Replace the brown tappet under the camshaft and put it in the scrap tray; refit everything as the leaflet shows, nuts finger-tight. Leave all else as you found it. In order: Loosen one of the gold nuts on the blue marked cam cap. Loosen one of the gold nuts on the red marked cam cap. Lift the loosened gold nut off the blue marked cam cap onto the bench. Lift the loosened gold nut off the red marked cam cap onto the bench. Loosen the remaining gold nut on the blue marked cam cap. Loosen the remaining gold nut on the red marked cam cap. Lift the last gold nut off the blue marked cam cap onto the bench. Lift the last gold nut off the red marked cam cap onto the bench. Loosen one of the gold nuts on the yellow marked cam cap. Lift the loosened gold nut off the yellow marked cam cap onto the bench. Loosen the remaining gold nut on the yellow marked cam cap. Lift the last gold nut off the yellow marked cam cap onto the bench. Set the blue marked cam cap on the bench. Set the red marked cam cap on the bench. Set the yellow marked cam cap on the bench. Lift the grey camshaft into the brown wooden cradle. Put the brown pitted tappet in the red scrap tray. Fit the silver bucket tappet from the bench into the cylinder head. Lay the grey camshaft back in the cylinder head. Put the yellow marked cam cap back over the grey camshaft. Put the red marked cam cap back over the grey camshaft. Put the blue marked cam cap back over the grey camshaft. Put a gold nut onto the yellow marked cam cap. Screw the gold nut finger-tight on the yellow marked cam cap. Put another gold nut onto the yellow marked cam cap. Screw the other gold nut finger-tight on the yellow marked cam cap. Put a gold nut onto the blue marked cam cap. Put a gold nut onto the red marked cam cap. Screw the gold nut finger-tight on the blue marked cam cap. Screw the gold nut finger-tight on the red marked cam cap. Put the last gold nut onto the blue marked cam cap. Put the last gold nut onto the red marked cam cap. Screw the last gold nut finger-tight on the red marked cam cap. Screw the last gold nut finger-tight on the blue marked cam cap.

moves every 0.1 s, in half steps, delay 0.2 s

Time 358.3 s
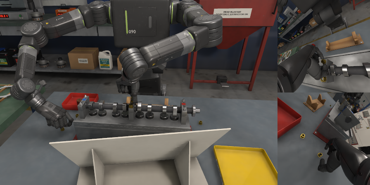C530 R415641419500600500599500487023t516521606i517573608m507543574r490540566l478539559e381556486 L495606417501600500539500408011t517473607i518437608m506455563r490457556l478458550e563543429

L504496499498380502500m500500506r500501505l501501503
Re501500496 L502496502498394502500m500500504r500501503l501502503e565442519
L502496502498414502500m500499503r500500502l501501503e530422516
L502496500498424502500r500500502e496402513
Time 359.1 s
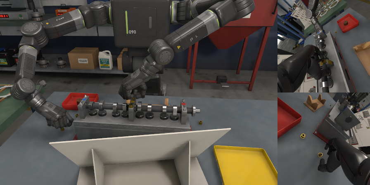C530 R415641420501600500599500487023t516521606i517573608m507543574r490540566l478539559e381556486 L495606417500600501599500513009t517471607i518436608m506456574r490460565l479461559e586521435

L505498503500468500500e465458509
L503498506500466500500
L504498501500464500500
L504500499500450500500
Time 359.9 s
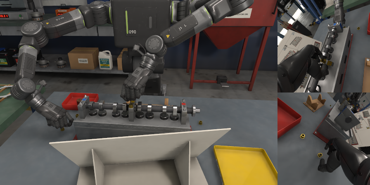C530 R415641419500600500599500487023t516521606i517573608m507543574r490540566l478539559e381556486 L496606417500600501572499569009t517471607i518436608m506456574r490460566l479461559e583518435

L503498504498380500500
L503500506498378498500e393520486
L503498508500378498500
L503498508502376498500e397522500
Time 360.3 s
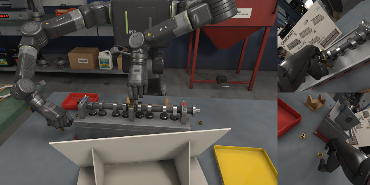C530 R415641420501600500599499487023t516521606i517573608m507543574r490540566l478539559e381557486 L496606417499600500502500600009t517471607i518436608m506456574r490460566l479461559e571524431

L503500508502378498500e408522505
L501498506502382498500
L499496506500392498500e440530506
L499500506500404500500e460544503
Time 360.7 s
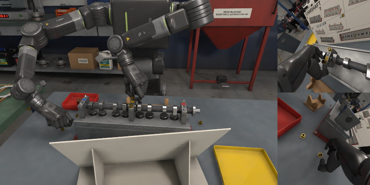C530 R415641420500600500599500487023t516521606i517573608m507543574r490540566l478539559e381557486 L496605418499600499427500569010t517471607i518436608m506456574r490460566l479461559e553528430

L500498502500424500500e484570500
L504500501502456500500
hold
L502498502500498500500
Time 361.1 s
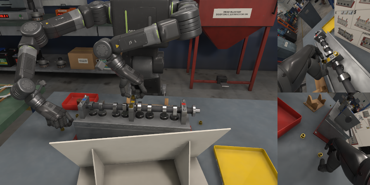C530 R415641420501600500599500487023t516521606i517573608m507543574r490540566l478539559e381556486 L496605418500600500401500515010t517471607i518436608m506456574r490460566l479461559e545537431

hold
Lt500498500i500502500
Lt500495500i500506500
hold
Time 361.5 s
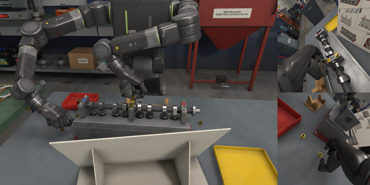C530 R415641420500600500599500487023t516521606i517573608m507543574r490540566l478539559e381556486 L496605418500600500401500512010t517471607i518436608m506456574r490460566l479461559e545541430

Li500506500
Lt501502499i501506499
Li500503499
Lt501499498i501503498r500500499
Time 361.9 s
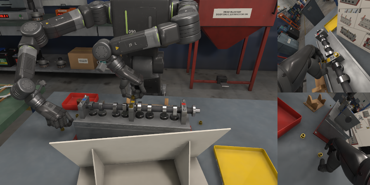C530 R415641420501600500599500487023t516521606i517573608m507543574r490540566l478539559e381556486 L496605418500600500401500512003t517467607i518442609m507456574r490460566l479461559e545541430

Lt500494498i501504497m500500497r500500497l500499498
Lt500492497i501507496l501500497
L501498504498520500500i501507496m500500497r500500497
L501498504498546500500t501493497i502509496m500500497r500500497l501500497e510476499
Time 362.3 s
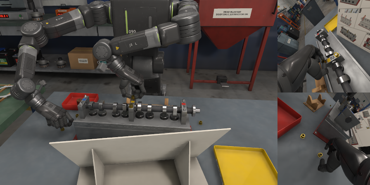C530 R415641420500600500599500487023t516521606i517573608m507543574r490540566l478539559e381556486 L496606418500600500401500512003t518467606i519443608m507456573r490460564l479461558e545541430

L503498504500580500500m500500497r500500497
L502498502502604500500m500500497r500500497l500500498
L502498500500618500500i501509495m500500497r500500497l500500498e556458494
L502498500500622502500
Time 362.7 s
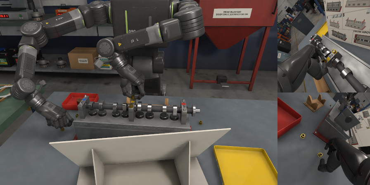C530 R415641420501600500599500487023t516521606i517573608m507543574r490540566l478539559e381556486 L496605418500600499412501547002t519466606i519443609m507456569r490460561l479461555e547537430

L500498500500622500500m500500497r500499497l500499498e583462499
L500498500500622500500e593468503
L500498500500622500500m500500497
L500500502500622500500m500499498r499499499l500499499e601478514
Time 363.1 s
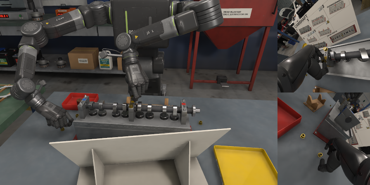C530 R415641420500600500599500487023t516521606i517573608m507543574r490540566l478539559e381556486 L496606417500600500476500597002t519466606i518443609m507456566r491460558l479460553e560529429

L500500502500620500500
L500500502502616500500e576474522
L500500502502596502500r500498499l500499499
L501498504500568502500
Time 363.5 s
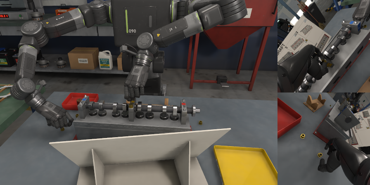C530 R415641419500600500599500487023t516521606i517573608m507543574r490540566l478539559e381556486 L496606417501600500555500583002t519466606i518443609m507455563r490459557l478459552e579524432

L501498504500550502500e497468508
L501500504500544502500
L501500504502542500500
L500498502502540500500e482476502
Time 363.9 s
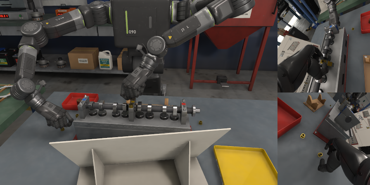C530 R415641419500600500599500487023t516521606i517573608m507543574r490540566l478539559e381556486 L495606417500600500587500549002t518466606i518443609m507455563r490457556l478458551e585519435

L500498502500540500500e503518495
L500498502500542502500
L500498502500544500500e537586489
L500500502500544500500e529592490
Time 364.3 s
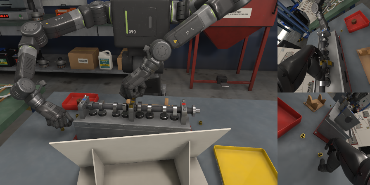C530 R415641420501600500599499487023t516521606i517573608m507543574r490540566l478539559e381556486 L495606417500600500597500522002t518466606i518443609m507455563r490457556l478458551e583515436

L500500502500544500500
L500500502500554500500
L501500504500574500500
L501500504500594500500
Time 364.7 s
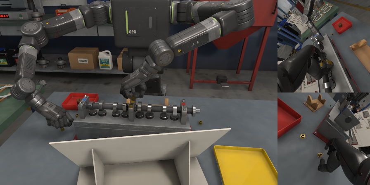C530 R415641420500600500599500487023t516521606i517573608m507543574r490540566l478539559e381556486 L495606417500600500600500492002t519467606i518443609m507455563r490457556l478458551e589531434

L501500504500608500500
L499500504500618500500e398530480
L499500506500622500500
L501500506500622500500e380504490
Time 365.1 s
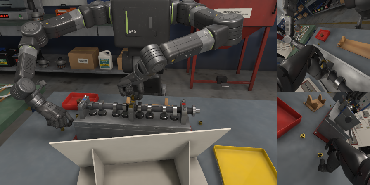C530 R415641420500600500599500487023t516521606i517573608m507543574r490540566l478539559e381556486 L495606417500600500575500434002t519467606i518443609m507455563r490457556l478458551e581543431

L501500506500624500500t498493497
L503498506498624498500
L503498506498624498500e400488510
L503498506498616498500
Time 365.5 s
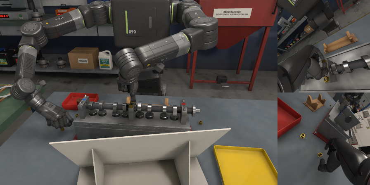C530 R415641419500600500599500487023t516521606i517573608m507543574r490540566l478539559e381556486 L494606418499600501501501400003t519467607i518443608m507455563r490457556l478458551e560545429

L501498504497576496500
L501498504498534498500
hold
hold
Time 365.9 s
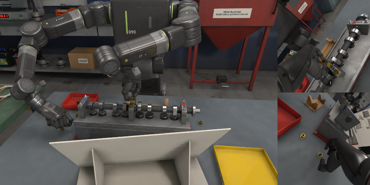C530 R415641419501600500599500487023t516521606i517573608m507543574r490540566l478539559e381556486 L495606419500600501443500418003t518467607i519443608m507455563r490457556l478458551e545543430

L500498502498496498500t499495497i501507496
L500498502498490498500t500498499i501502499
L500498502498472498500t500501500i500499500e506498499
L500498502498450498500t500502500
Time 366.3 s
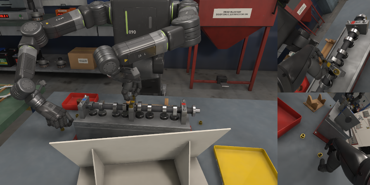C530 R415641419500600500599500487023t516521606i517573608m507543574r490540566l478539559e381556486 L495606418500600501441501419003t518467607i518443608m507455563r490457556l478458551e545543430

L500500500498418498500t499502500i499498500
L502500498498394500500t500503500i500497500e571510490
L503498495498380500500t499505500i499493499m500500502r500501501l500501501
L503498495498378500500m500501505r500501502e609500497
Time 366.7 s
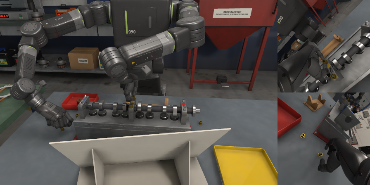C530 R415641420501600500599499487023t516521606i517573608m507543574r490540566l478539559e381556486 L494606419501600500478501402006t518469607i518442609m507455563r490457556l478458551e549544430

L504498497500376500500t499502499i499496499m500500506r500502506l501502505
L504496497500376500500t500498499i500499500m500500506r500501504l501501504e613488511
L504496497498376502500m500500506r500501507l501502504
L504496497498380502500t500497500l501502503e596460521
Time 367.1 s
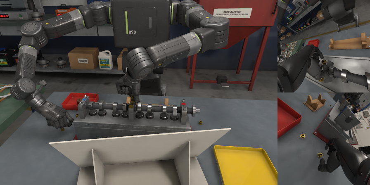C530 R415641420500600500599500487023t516521606i517573608m507543574r490540566l478539559e381556486 L494606418501600501557500418013t518473607i518435608m507456568r490459560l478460554e569545429

L504498501498396502500m500501503r500501504e567442519
L504496499498412502500l500500502e536426513
L504496501498424502500r500500501
L504498501498434502500e487412510
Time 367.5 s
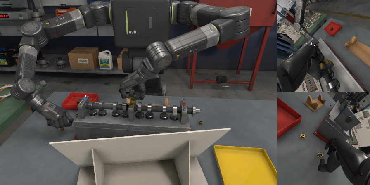C530 R415641420500600500599500487023t516521606i517573608m507543574r490540566l478539559e381557486 L495606417501600501598499479010t518470606i518435608m507456574r490460565l479462558e587538433

L502498502500444500500l500499501
L504498501500450500500e477438507
L505498503500452500500e496486503
L505498503500452502500e516528498
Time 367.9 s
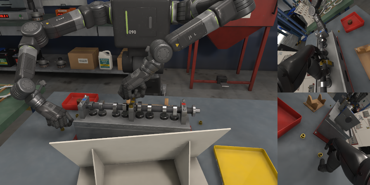C530 R415641420501600500599499487023t516521606i517573608m507543574r490540566l478539559e381556486 L495606417501600500598499522009t517470606i518435608m507457574r490460566l479461559e586521435

L505498503500440500500e527570492
L504498501500416500500
L504498499498394500500
L502496500498382500500
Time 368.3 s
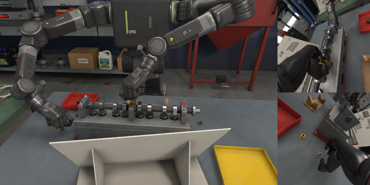C530 R415641419500600500599500487023t516521606i517573608m507543574r490540566l478539559e381556486 L496606418501600501583499556009t517470606i518435608m507457574r490460566l479461559e588524435

L500496502498380500500e410528476
L501498504498378500500
L503498506498376498500e385526486
L503500508500376498500
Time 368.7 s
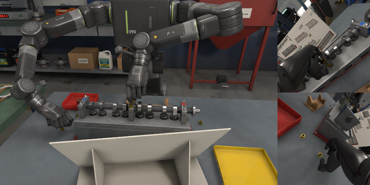C530 R415641420500600500599500487023t516521606i517573608m507543574r490540566l478539559e381556486 L496606417499600500518500598009t517470606i518435608m507457574r490460566l479461559e579534431

L503498506502378498500e397520500
L503500508502380498500e400484506
L501498506502380498500e401450512
L499496506500384498500e421470515
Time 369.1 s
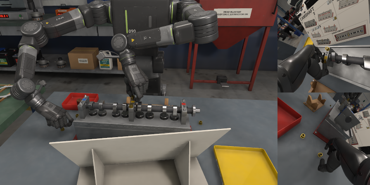C530 R415641420501600500599499487023t516521606i517573608m507543574r490540566l478539559e381556485 L496606418499600500448500585009t517470606i518435608m507457574r490460566l479461559e559540429

L497494505502396500500e457538508
L500494502502436500500
L506506501504472499500
hold
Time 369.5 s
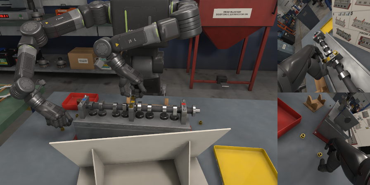C530 R415641420501600500599499487023t516521606i517573608m507543574r490540566l478539559e381556486 L495605418500600499402500518009t517470606i518435608m507457574r490460566l479461559e545537431

Le498508500
hold
hold
hold
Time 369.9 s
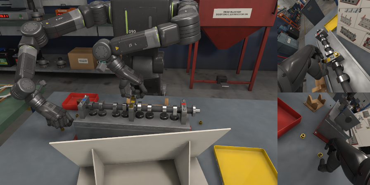C530 R415641420500600500599500487023t516521606i517573608m507543574r490540566l478539559e381556486 L495606418500600500401500512009t517470606i518435608m507457574r490460566l479461559e545541431

Lt500495500i500505500
hold
Lt500496500i501505500
Lt500501500i501505500
Lt500503500i501505500
